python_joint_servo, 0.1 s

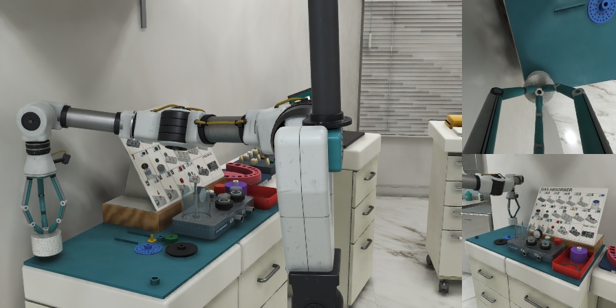R joints 83 30 -64 44 -111 98 68, 726 -277 96, 0 0 -100, -54 84 0, 14, tips 0 -13 199, 12 7 199, -11 7 200. Torso joints 323. Base. Camera -52 1100 665, 20 -95 -24, -98 -20 -1
arm.servo_j([1.455, 0.532, -1.121, 0.775, -1.944, 1.711, 1.178])
arm.gripper.move(0.014)
arm.move_thumb(0.000, -0.013, 0.199)
arm.move_index(0.012, 0.007, 0.199)
arm.move_middle(-0.011, 0.007, 0.200)
torso.move(0.323)
base.move(0.000, 0.000, 0.000)

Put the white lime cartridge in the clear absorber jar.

arm.servo_j([1.455, 0.661, -1.107, 0.967, -1.899, 1.781, 1.182])
arm.gripper.move(0.000)
arm.move_thumb(0.000, 0.003, 0.193)
arm.move_index(-0.009, -0.004, 0.190)
arm.move_middle(0.011, -0.008, 0.189)
